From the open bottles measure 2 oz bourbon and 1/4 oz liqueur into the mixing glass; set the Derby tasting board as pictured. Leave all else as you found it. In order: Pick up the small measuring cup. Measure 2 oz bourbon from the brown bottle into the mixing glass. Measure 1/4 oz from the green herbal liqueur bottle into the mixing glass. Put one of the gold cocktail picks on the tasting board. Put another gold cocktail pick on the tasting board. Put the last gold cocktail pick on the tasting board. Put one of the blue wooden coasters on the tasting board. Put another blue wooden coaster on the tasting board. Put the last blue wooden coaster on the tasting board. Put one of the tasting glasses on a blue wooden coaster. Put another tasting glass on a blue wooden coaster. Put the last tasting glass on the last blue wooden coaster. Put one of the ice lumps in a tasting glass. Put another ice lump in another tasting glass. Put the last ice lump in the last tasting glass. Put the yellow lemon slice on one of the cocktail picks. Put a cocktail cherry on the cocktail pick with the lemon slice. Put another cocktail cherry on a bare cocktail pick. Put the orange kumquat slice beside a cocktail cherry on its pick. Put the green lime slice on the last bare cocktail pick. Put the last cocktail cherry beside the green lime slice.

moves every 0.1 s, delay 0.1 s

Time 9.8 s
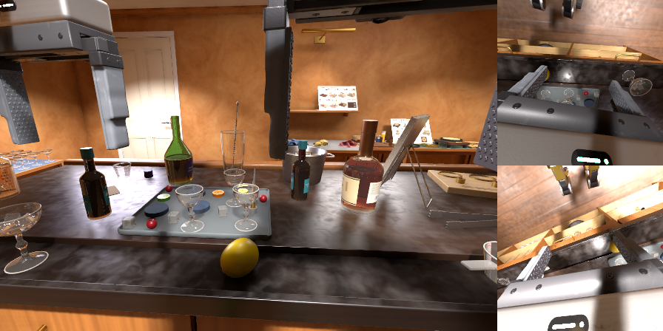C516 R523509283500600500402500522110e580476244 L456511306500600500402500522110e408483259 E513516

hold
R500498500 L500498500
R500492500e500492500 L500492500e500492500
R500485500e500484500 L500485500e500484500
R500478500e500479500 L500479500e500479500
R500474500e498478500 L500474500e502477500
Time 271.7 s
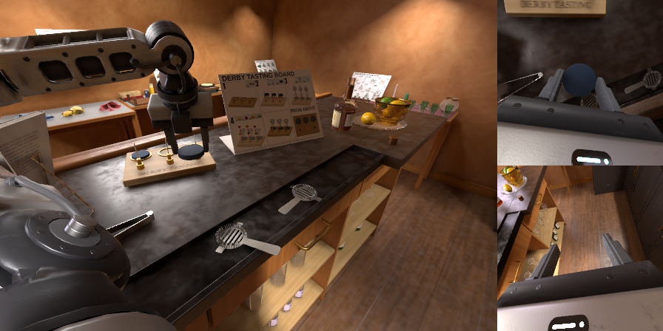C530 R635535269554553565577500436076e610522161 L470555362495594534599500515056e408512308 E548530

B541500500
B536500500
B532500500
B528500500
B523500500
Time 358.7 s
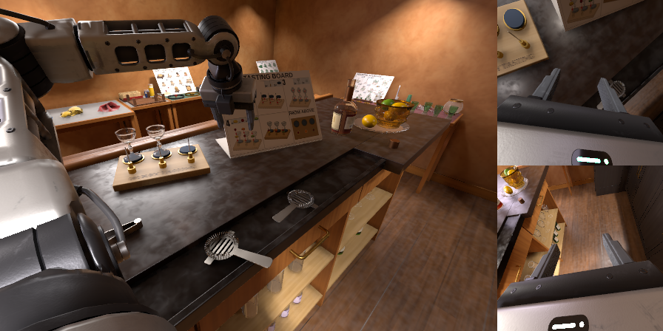C530 R635535269554553565577500436076e612522163 L495548385509587549598500481068e426506324 E548530

B496500500
B491500500
B486500500
B481500500
B477500499
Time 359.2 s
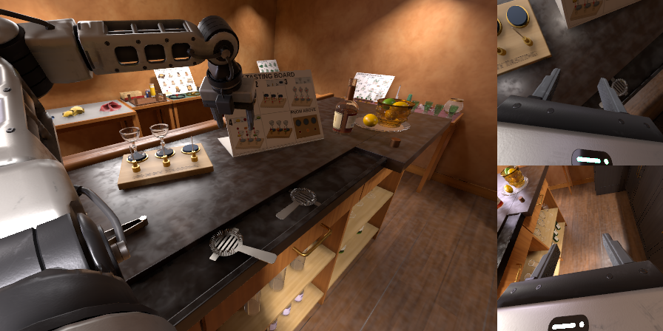C530 R635535269554553565577500436076e613522163 L495549385509587549598500481068e427506324 E548530

B472500499
L500500499 B468500499
B463500500
B459500500
B455500499
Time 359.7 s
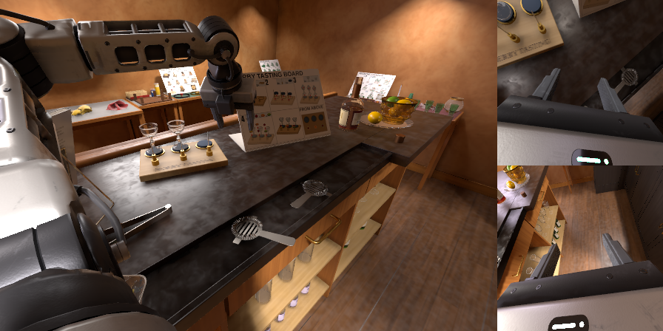C530 R635535269554553565577500436076e613522164 L495549384509587549598500481068e428506325 E548530

B452500499
B448500499
B444500499
B441500499
B438500499
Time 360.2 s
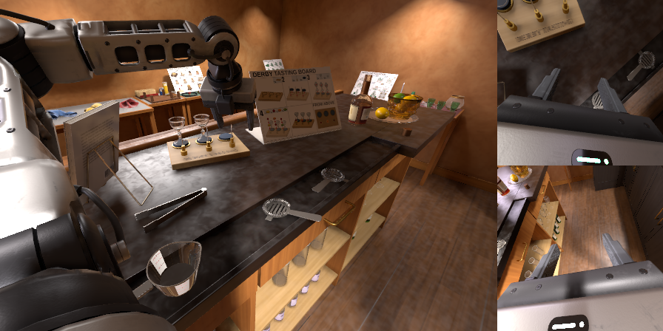C530 R635535269554553565577500436076e614522165 L495549384509587549598500481068e429506326 E548530

B435500499
B433500499
B431500499
B429500499
B427500499
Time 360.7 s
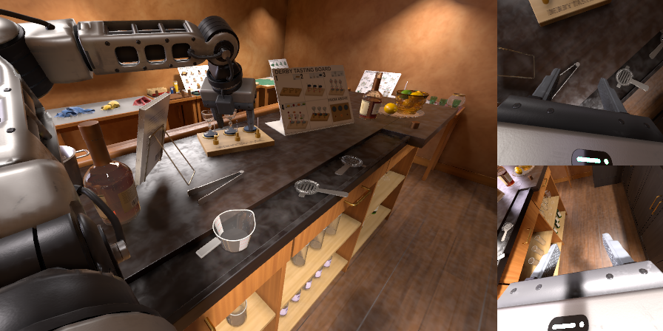C530 R635535269554553565577500436076e615522165 L495549384509587549598500481068e429506326 E548530

B426500499
B425500499
B424500499
B423501498
B423501498
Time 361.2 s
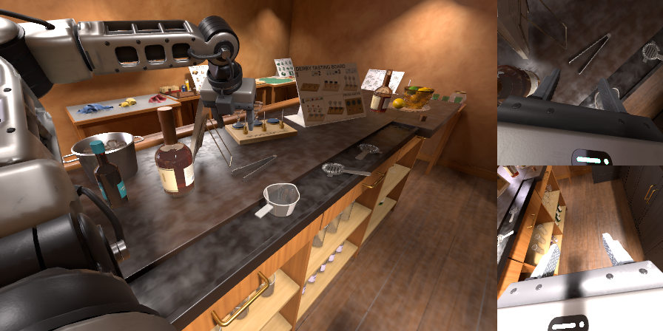C530 R635535269554553565577500436076e615522166 L495549384509587549598500481068e429506326 E548530

B423500499
B424500499
B425500499
B426500499
B427500499
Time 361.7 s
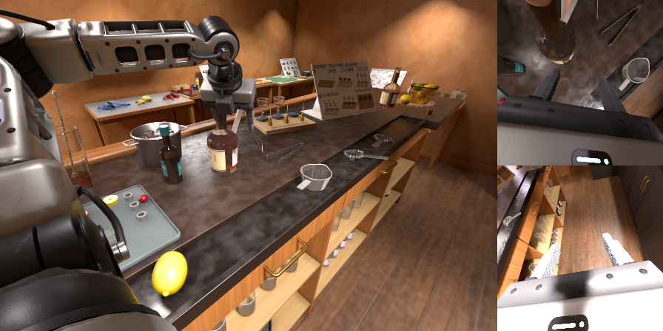C530 R635535269554553565577500436076e615522166 L495549384510587549598500481068e429506326 E548530

B428500499
B430500499
B433500499
B436500498
B438500499
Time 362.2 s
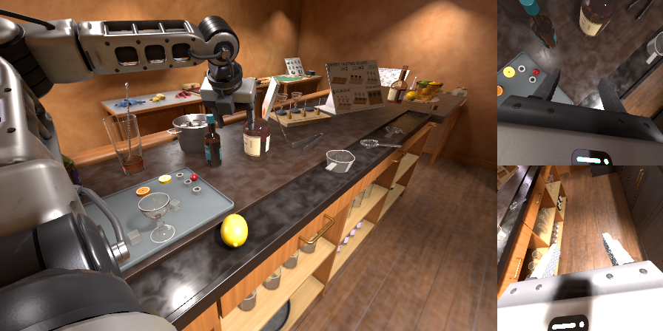C530 R635535269554553565577500436076e615522165 L495549385510587549598500481068e429506326 E548530

B441500499
B444500499
B448500499
B451500499
B455500499
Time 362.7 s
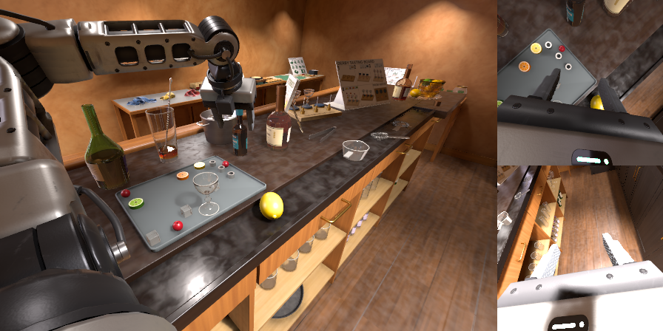C530 R635535269554553565577500436076e614522165 L495549384510587549598500481068e428506326 E548530

B459500499
B463500500
B467500500
B472500500
B477500499
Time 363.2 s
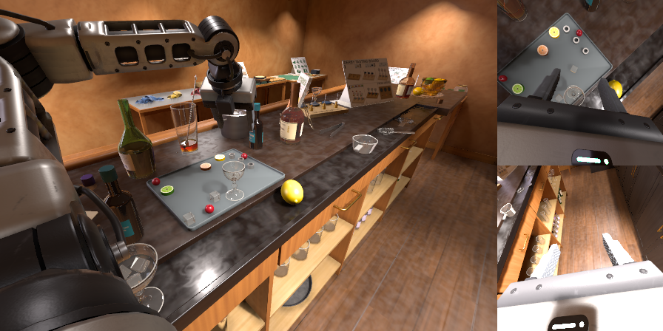C530 R635535269554553565577500436076e613522164 L495549384510587549598500481068e428506325 E548530

B481500499
B486500500
B491500500
B496500500
hold
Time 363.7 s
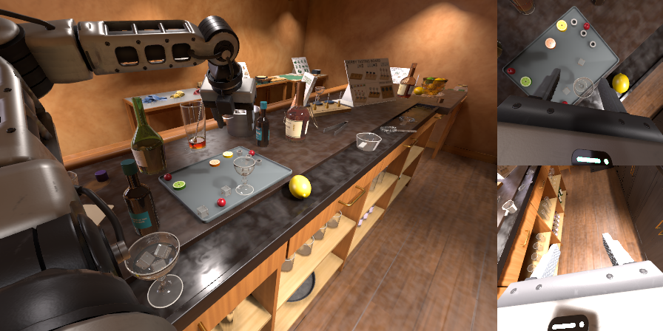C530 R635535269554553565577500436076e612522163 L495548385510587549598500481068e427506324 E548530

hold
hold
hold
L503507497500502500506
L506515495500503500500
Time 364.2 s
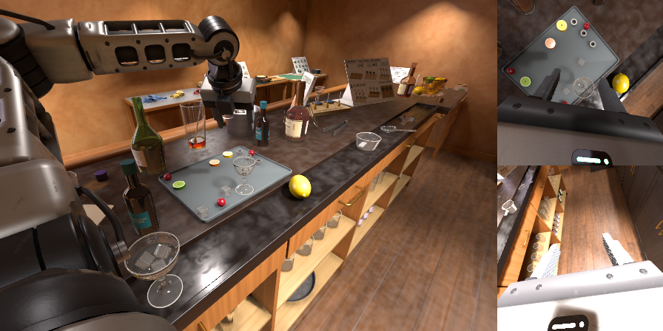C530 R635535269554553565577500436076e612522163 L495549384510587549598500480068e426506324 E548530

L508524492500504500500
L510527491500506500500
L509524492500506500500
L507518494501504499500
L504510496
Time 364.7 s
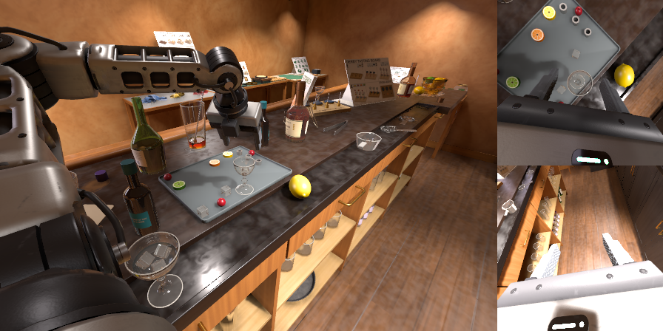C530 R635535269554553565577500436076e612522163 L500561380514587548596500472074e426510325 E548530

hold
hold
L500500500
L500502500
L501508500499500500500
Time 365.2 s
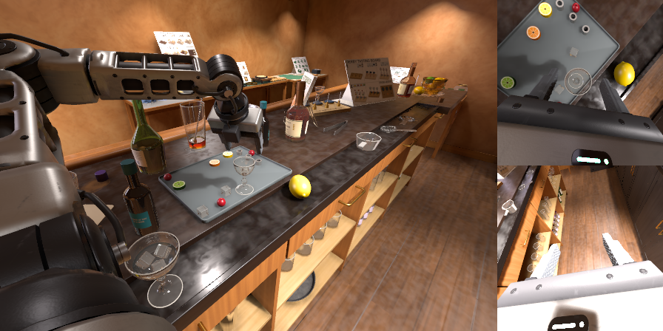C530 R635535269554553565577500436076e612522163 L500562380515586548596500471074e425512326 E548530

L501515500499500501500
L501518500
L501519500
L501517499
L500515499
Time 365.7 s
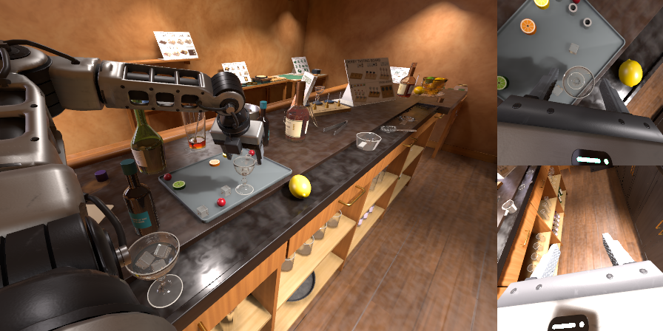C530 R635535269554553565577500436076e612522163 L501571380514587548596500471074e426513327 E548530

L500509500
hold
hold
L500500500500500500478
hold
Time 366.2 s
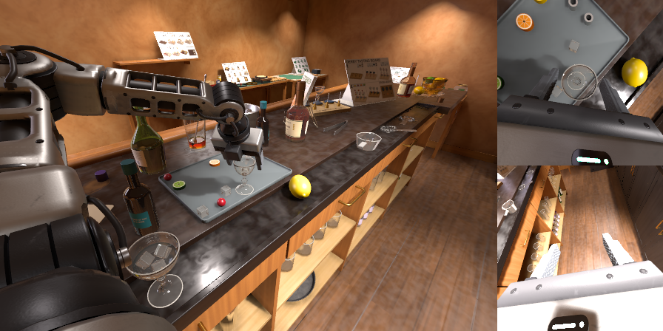C530 R635535269554553565577500436076e612522163 L501574380514587548596500471074e427515328 E548530

hold
hold
hold
hold
L500493500
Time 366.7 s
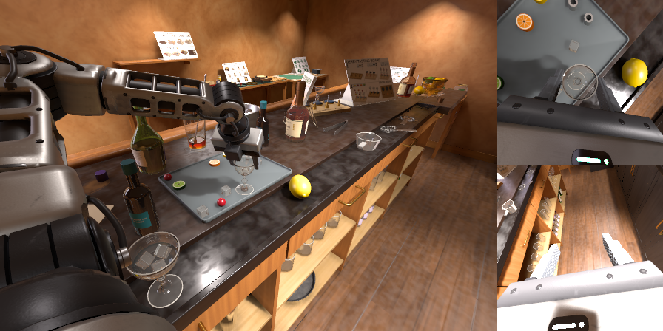C530 R635535269554553565577500436076e612522163 L501574380514587548596500471057e427515328 E548530

L500486500
L500482500500499500500
L499480500500498500500
L499477500500496500500
L499477500500495500500
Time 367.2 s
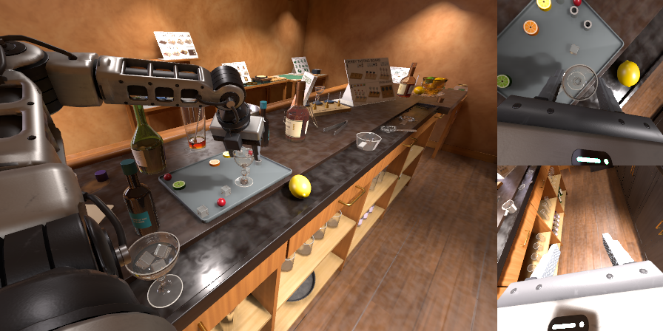C530 R635535269554553565577500436076e612522163 L500566380513587548596500473057e426512327 E548530

L500485500500496500500
hold
hold
hold
L500500500
